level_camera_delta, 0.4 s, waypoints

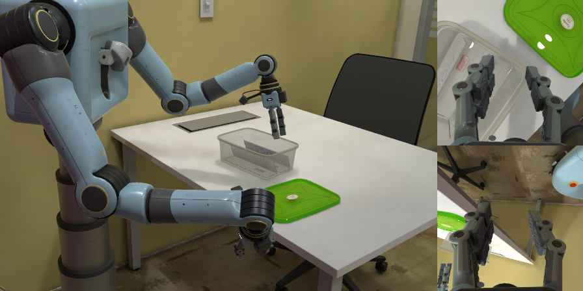R 92 614 947, 3 80 61, -90 28 -33, 45. L 203 493 1432, 21 96 -19, -28 -13 -95, 40. Camera 647, 1 35 94, 100 -2 0

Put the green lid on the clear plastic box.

R490515535533542533500 L510530410453457502501
